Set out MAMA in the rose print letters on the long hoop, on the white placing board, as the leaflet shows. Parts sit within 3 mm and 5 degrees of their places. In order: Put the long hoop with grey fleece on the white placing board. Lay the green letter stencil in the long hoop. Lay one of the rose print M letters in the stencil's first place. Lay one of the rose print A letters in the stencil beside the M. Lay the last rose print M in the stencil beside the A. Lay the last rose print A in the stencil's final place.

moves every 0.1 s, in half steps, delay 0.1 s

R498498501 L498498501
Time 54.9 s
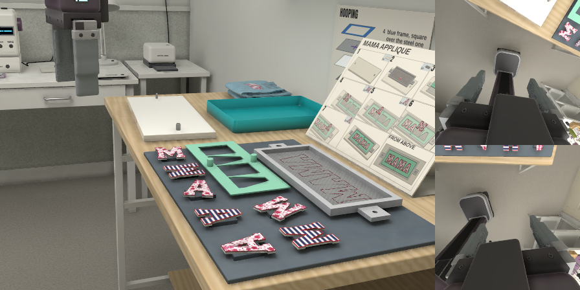C519 R453537414500600500552500414094e412429439 L407518548500600501551500414094e353419543

B501499503
B503497512
B506493525
B510490538
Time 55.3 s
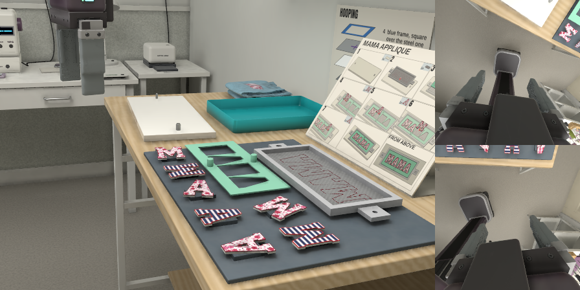C519 R455537416501600500554500416094e414429439 L406518549500600501553501415094e353419543

B513487549
B515485558
B517483567
L497500503 B520481574
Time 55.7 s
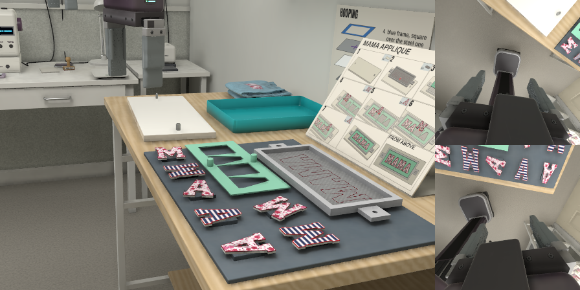C519 R473537432500600500565500424094e427429448 L406518556500600501565501424094e353419543

B521480578
B522480580
B522480581
B521480579
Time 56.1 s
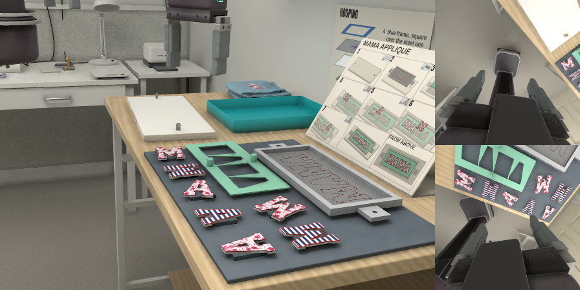C519 R495537462500600500581500441094e446429467 L401518568500600501580501441094e353419543

B519481575
B518483568
B516485560
B513487550
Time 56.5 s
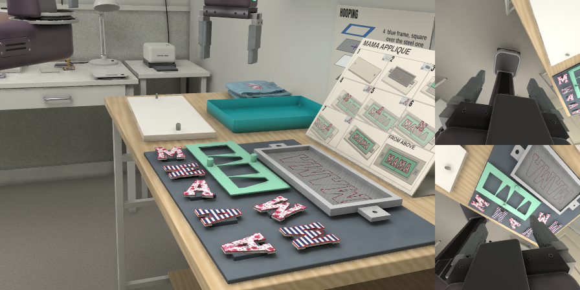C519 R509537494500600500591500459094e460429489 L395518578500600500591500459094e353419543

B510489540
B507492528
B504496514
hold
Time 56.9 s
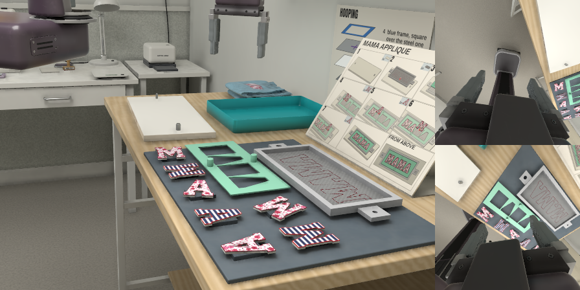C519 R514537510500600500595500469094e466429502 L391518582500600500595500469094e353419543

hold
hold
hold
hold
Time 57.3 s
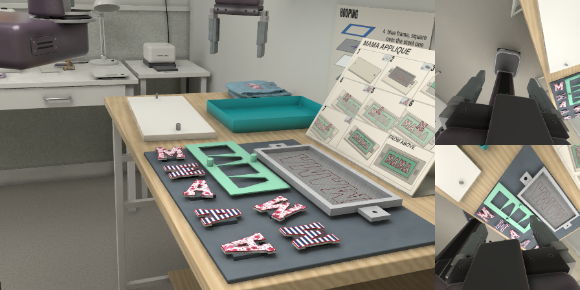C519 R513537510500600500595500469094e466429503 L391518582500600500595500469094e353419543

R504504493500502500460
R507512486500508500460
R514522474500524500460
R520530468500540500469
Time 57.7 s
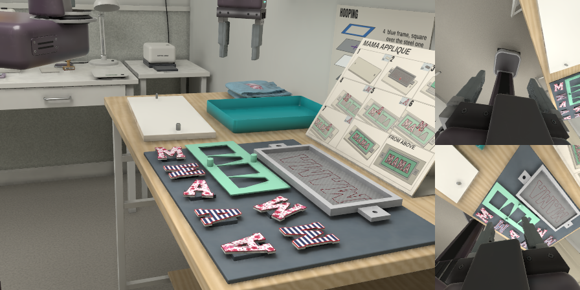C519 R515539509500600500594500465054e468430502 L391518582500600500595500469094e353419543

R524532465499554498500
R524532465499562498500
R522530465500566500500
R522530465500566500500
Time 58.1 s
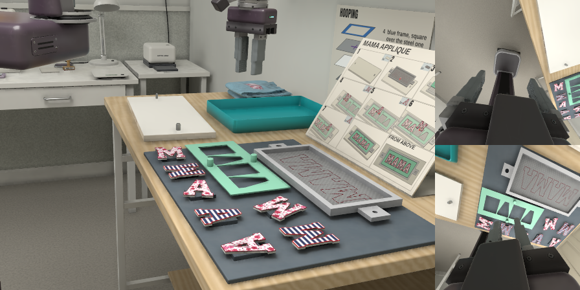C519 R520546501500600500573500431030e474435499 L391518582500600500595500469094e353419543

R522530465498566499500
R522532465498566499500
R524532465499566498500
R524530465499566498500
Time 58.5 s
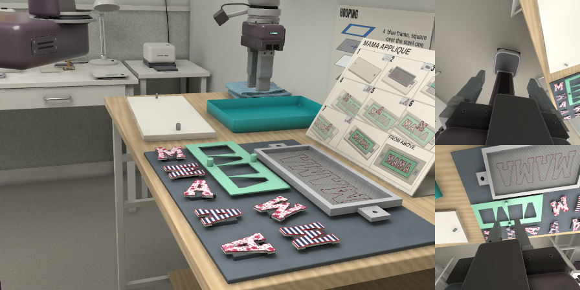C519 R525553494500600500533500405030e481441496 L391518582500600500595500469094e353419543

R522530465500566500500
R522530467500566500500
R522530465499566498500
R522530465498564499500
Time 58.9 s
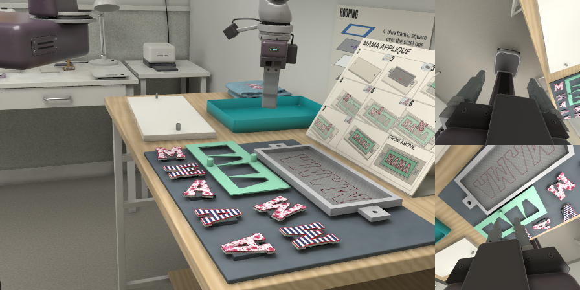C519 R530560487499600500485500401030e486448491 L391518582500600500595500469094e353419543

R522532465498564501500
R522532467500566500500
R522532467499566498500
R520532468499566498500
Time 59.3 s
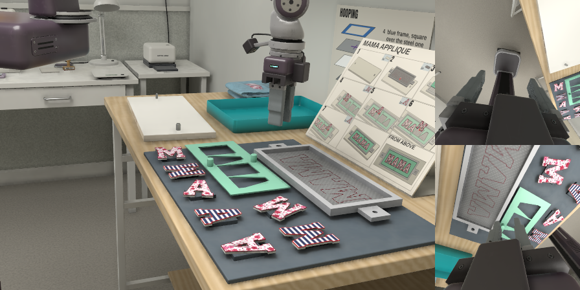C519 R535567480499600500441500419030e491455487 L391518582500600500595500469094e353419543

R519536470499566498500
R518540473499562498500
R515548477498552499500
R509554485498540499500
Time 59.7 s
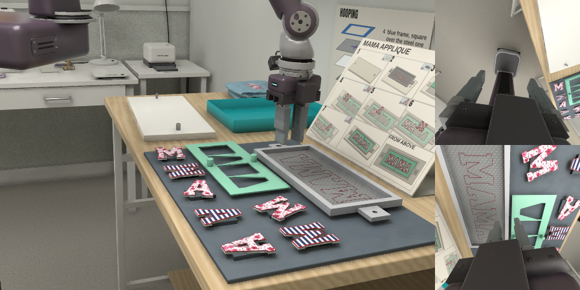C519 R540575473500600500412500453030e495464483 L391518582500600500595500469094e353419543

R502546493499524498500
R499530498
R498512501
hold
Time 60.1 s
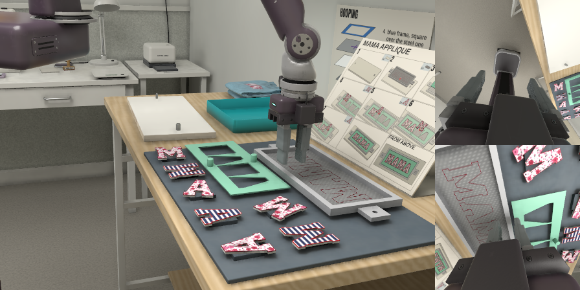C519 R541584472500600500406500467030e498472481 L391518582500600500595500469094e353419543

hold
hold
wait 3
R496496501
hold
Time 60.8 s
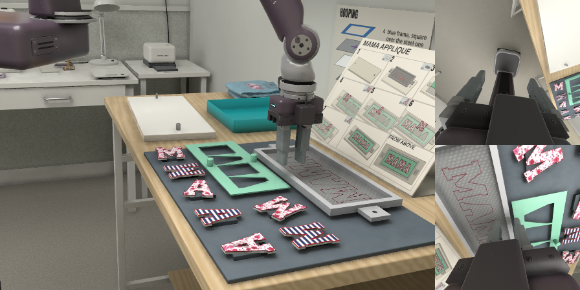C519 R541584472500600500406500467030e498473481 L391518582500600500595501469094e353419543

hold
hold
R498504499
R497512497
R497522497
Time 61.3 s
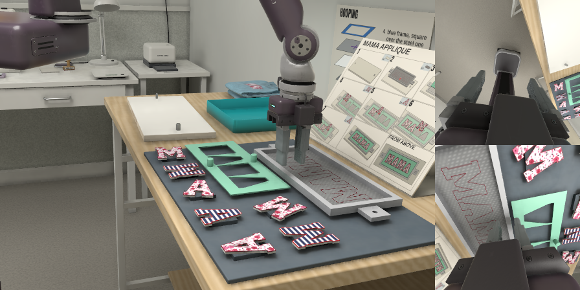C519 R541585472500600500406500467030e498473481 L391518582500600500595501469094e353419543

R499528496
R499526498
R498518499
R498512501
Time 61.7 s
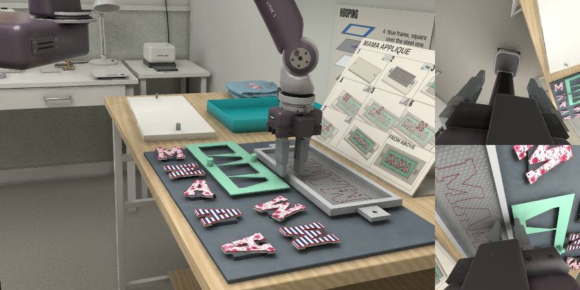C519 R541590471500600500406500467030e499477481 L391518582500600500595501469094e353419543

R498510501
R498506501
hold
hold
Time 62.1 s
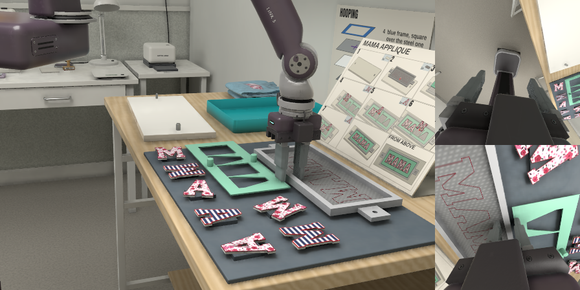C519 R541592472500600500406500467030e499480481 L391518582500600500595501469094e353419543

R498498499500500500470
hold
hold
R498496501
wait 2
R498488501
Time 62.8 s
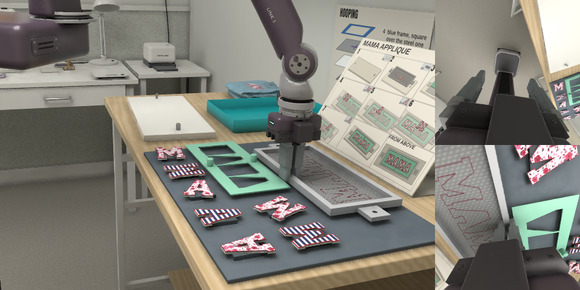C519 R541592471500600500406500467012e499480481 L391518582500600500595501469094e353419543

R498476501
R496454501499498498500
R491438505500494500500
R477438516500482500500
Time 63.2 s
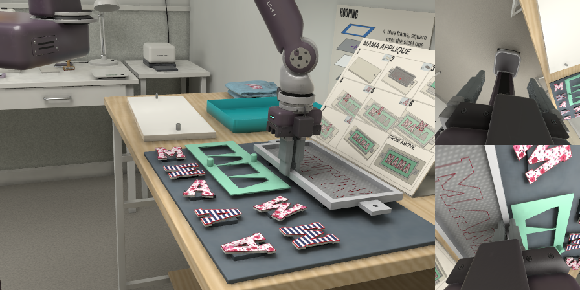C519 R540588472500600500406500466012e498476481 L391518582500600500595501469094e353419543

R460452529500470500500
R453470533500464500500
R456482530502462499500
R460492527502460501500
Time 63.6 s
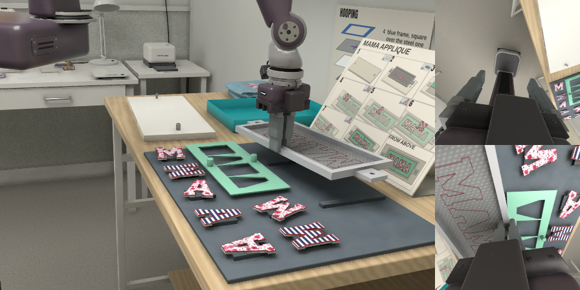C519 R534578477500600499414500449012e495464484 L391518582499600500595501469094e353419543

R460494527502460499500
R460496527500462500500
R460494527500462500500
R460496529502462499500
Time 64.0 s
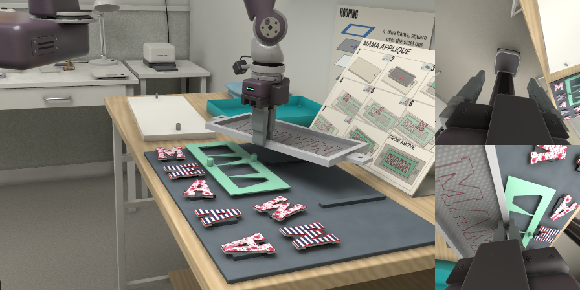C519 R526578482500600500432500427012e492460487 L391518582499600500595501469094e353419543

R460496529502462499500
R460496529500462500500
R462496529500462500500
R460498529502462501500
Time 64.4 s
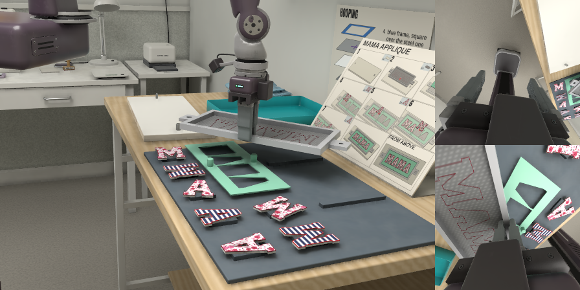C519 R519577489500600499456500410012e490456491 L391518582500600500595501469094e353419543

R463498531502462501500
R463496531502462499500
R463496531502462499500
R461496531500462500500
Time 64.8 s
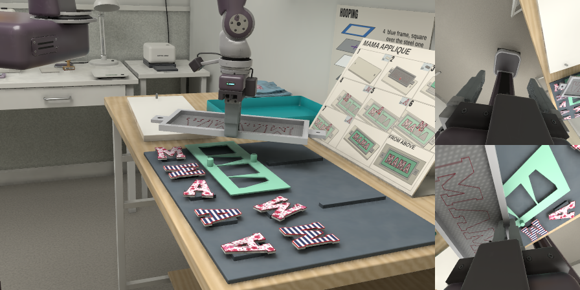C519 R511578495500600500483500401012e488454496 L391518582499600500595501469094e353419543

R463496533500462500500
R466496534502462501500
R465498532502462501500
R466498534502462499500
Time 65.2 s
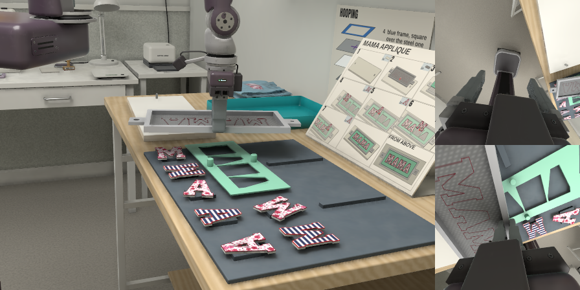C519 R504577502500600499511499401012e486453501 L391518582500600500595501469094e353419543

R466496534500462500500
R466496534501462502500
R468496533501462502500
R468498535502462499500
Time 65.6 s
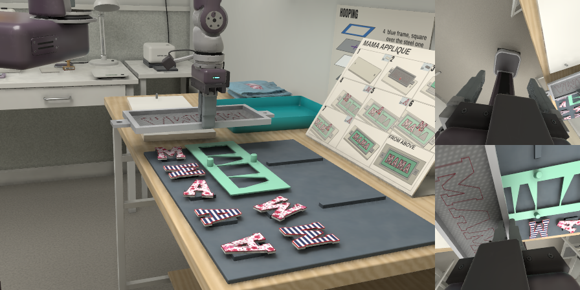C519 R497577509500600499539499408012e483452507 L391518582500600500595501469094e353419543

R469498537502462499500
R469498537500462500500e475500529 Le501500502
R469496537500462500500e473502530
R469496537500462500500e470502529 Le501500502
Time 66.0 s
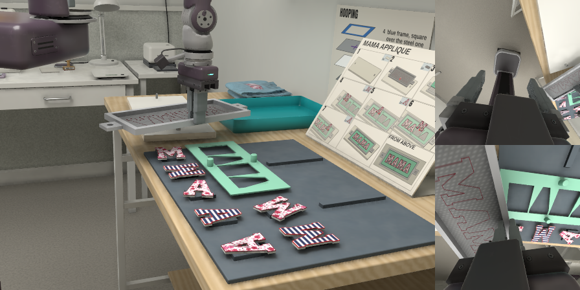C519 R492578517500600500563500422012e480452514 L391518582499600500595501469094e353419543

R469498537501462502500e479502530
R471498539502462501500e485500531
R473498538502462501500e488500534
R473498538500462500500e484500533
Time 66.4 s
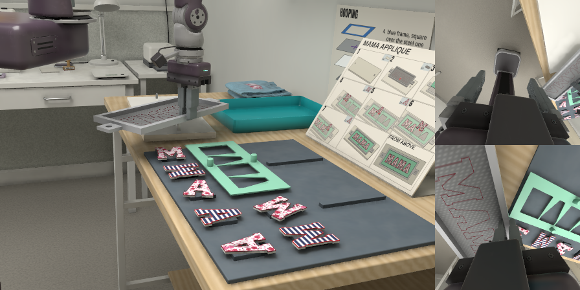C519 R486577526500600500582499443012e474452520 L391518582500600500595501469094e353419543

R475498540500462500500e480500534
R476496542500462500500e480500534
R476498542501462502500e486502535
R476498542502462501500e486502533
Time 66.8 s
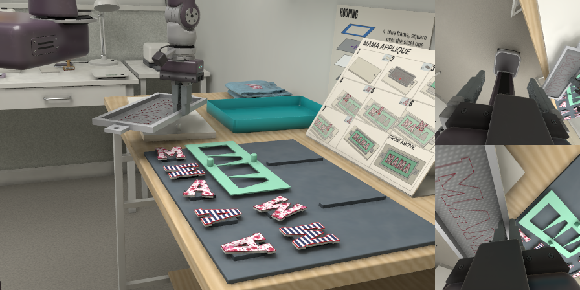C519 R482577534500600499595499468012e470452527 L391518582500600500595501469094e353419543

R478498541502462499500e483502529
R478496541500462500500
R478496541500462500500
R475498546502462501500
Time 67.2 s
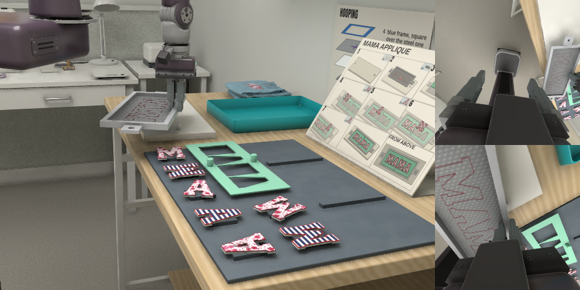C519 R478577544501600499600499496012e466452534 L391518582499600500595501469094e353419543

R472500551502462501500
R470500558500470500500
R471502562500480500500
R475504548
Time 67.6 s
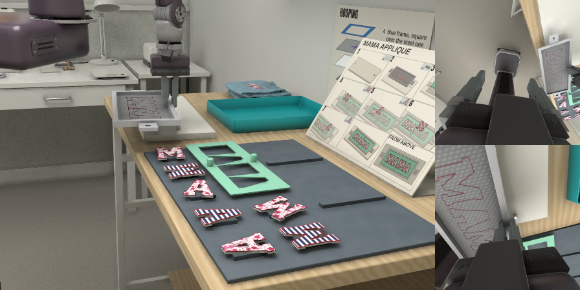C519 R473578554501600500597499523012e461453541 L391518582500600500595501469094e353419543

R482504527
R492502510
hold
hold
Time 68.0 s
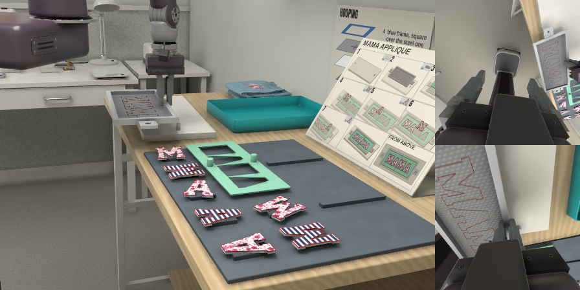C519 R469579562501600500596499526012e458455546 L391518582500600500595500469094e353419543

R498496499
hold
hold
R498496499501498502500
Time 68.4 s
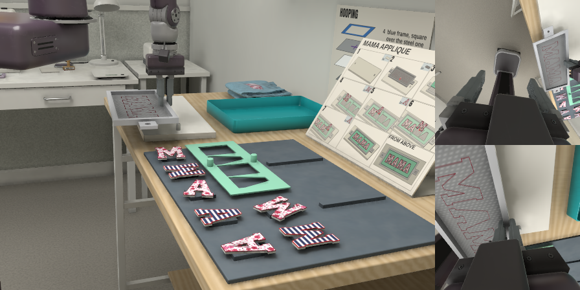C519 R469579562501600500597499526012e458455546 L391518582500600500595500469094e353419543

hold
R497498497
R497498497
hold
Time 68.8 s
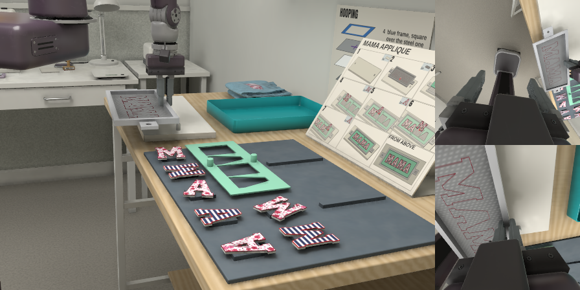C519 R469579562500600500596500527012e458455546 L391518582500600500595500469094e353419543

hold
R502496508
R505498519
R513500540
R520500559
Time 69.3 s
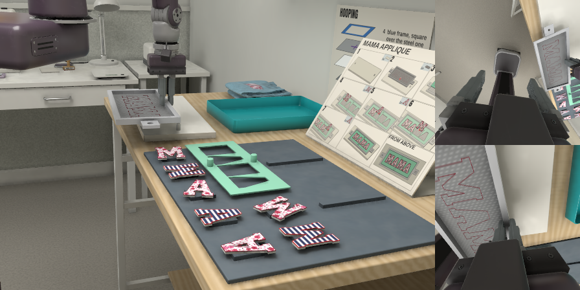C519 R470579564500600500596500527012e458455546 L391518582500600500595500469094e353419543

R527500580500500500500
R533502593
R535502600
R534504598
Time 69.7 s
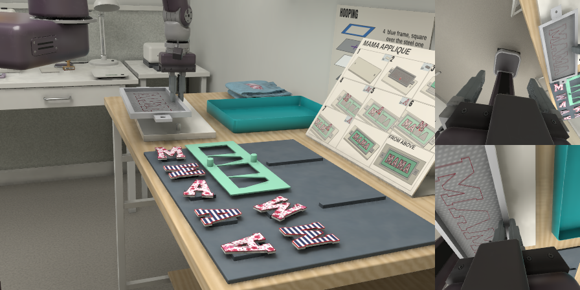C519 R477580581500600499596500527012e459461552 L391518582500600500595500469094e353419543

R529508587
R524512568
R514512544
R506512523
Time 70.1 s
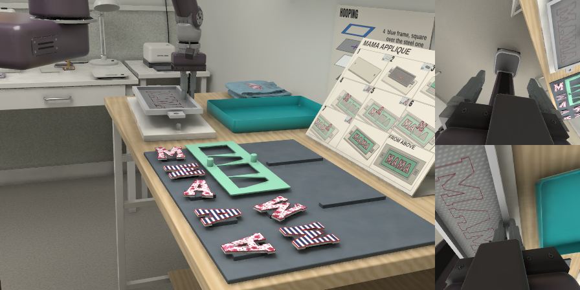C519 R483583598500600499596500527012e460471559 L391518582500600500595500469094e353419543

R500506508
hold
hold
hold
R499500498
